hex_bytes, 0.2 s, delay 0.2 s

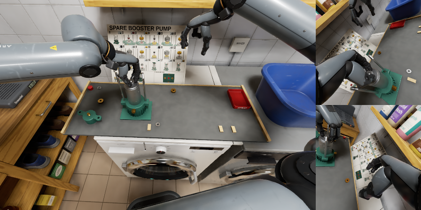R 139 270 498, 1 100 0, -74 1 68, 67, tips 16 5 124, 27 88 125, 6 89 125, -13 41 67. L -100 341 388, 0 100 -1, -61 -1 -79, 13, tips 23 -32 123, 25 -61 125, 6 -62 124, -13 -40 60. Base. Head -12 52. Camera 546, 0 78 62, 100 0 0

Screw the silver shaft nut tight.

8008008008008008004A78008008008008008008008008008008008008058067FA81A812929FFF81D80A80C8027EF8188008008008008008007FD8007FD800800
